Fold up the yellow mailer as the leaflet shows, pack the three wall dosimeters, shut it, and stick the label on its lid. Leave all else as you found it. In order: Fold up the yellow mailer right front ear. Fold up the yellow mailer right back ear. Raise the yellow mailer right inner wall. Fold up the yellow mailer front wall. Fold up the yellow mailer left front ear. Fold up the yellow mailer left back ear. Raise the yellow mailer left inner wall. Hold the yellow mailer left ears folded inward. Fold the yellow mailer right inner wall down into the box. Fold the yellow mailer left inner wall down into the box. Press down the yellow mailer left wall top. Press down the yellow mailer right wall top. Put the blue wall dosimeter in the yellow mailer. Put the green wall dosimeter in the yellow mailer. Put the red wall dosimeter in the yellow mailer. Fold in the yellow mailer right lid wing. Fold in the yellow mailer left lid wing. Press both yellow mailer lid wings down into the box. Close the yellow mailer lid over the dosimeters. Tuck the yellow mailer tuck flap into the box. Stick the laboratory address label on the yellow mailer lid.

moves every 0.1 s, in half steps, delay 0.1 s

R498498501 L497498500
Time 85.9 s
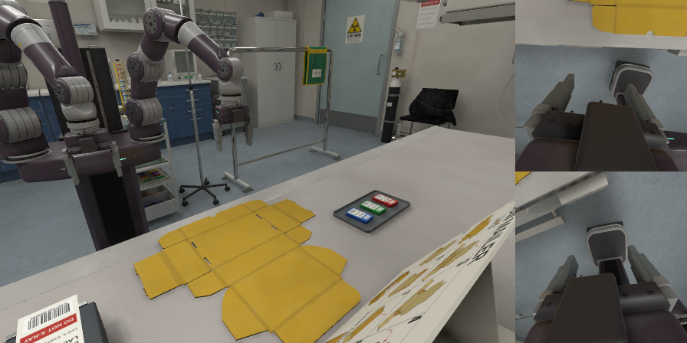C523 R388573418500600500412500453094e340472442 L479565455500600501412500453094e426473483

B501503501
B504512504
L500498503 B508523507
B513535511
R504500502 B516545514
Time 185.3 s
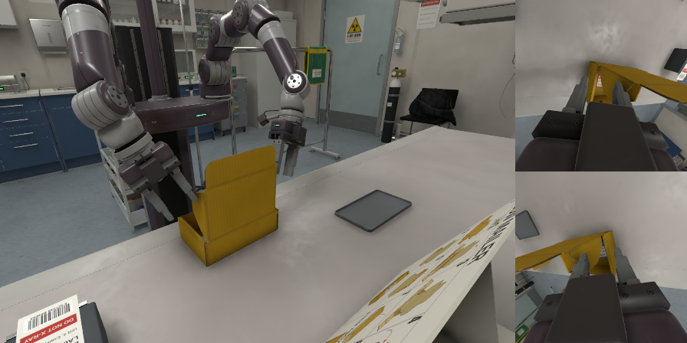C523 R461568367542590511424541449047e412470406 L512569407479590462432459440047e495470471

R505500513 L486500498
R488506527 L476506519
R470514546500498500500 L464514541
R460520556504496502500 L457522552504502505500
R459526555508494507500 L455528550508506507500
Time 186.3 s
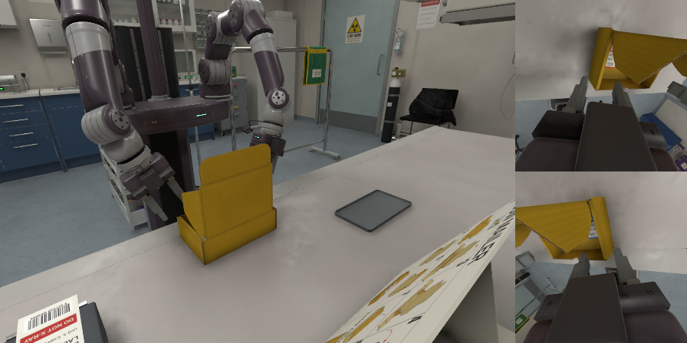C523 R449580385536591520425541449047e411469408 L497582423472591470432459440047e492471473

R485558520501500502500 L486560518
R490542510 L493544511
hold
R505474496 L503474498
R507442489 L509442493
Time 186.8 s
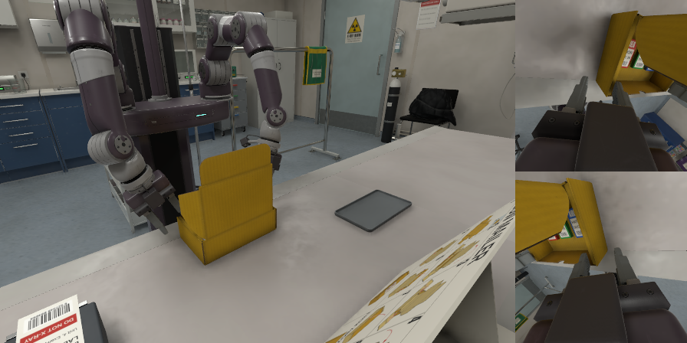C523 R447589388535591521424541449047e412476405 L495591425471591471431459440047e493478471

R494436479 L520440500
R481444476 L530454509
R481428482 L538446500
R486400495 L540428484498500501500
R488384504 L526436459490500503500
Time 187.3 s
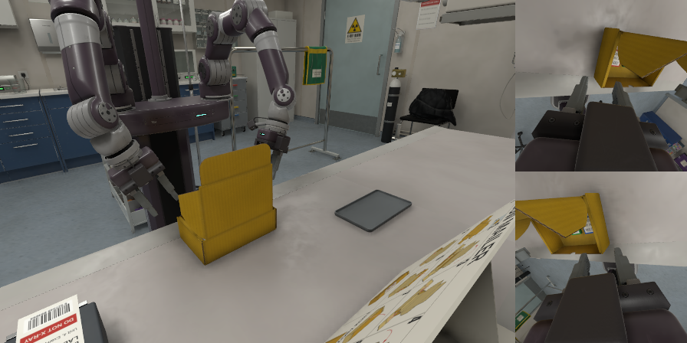C523 R444573383535591521424541449047e408467408 L502577424471591471431459440047e494470475

R493384511500500500500 L508458433480498503500
R511398524500506500500 L487494416472498507500
R535416541497512500500 L476520414469498509500
R560450560496520501500 L482522445477498506500
R578482574496526501500e530468555 Le498518497
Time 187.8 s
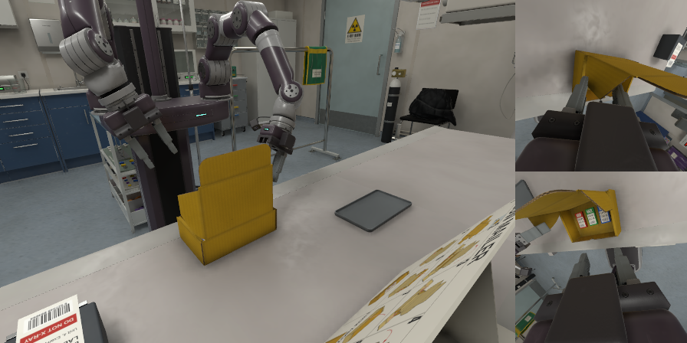C523 R448547390536592516421540453047e403448423 L501573406466582454435445448047e495473472

R583498580494528499500 L497500500
R583500580494528499500
R583502580494528499500
R579500575494526499500
R551498549496516498500
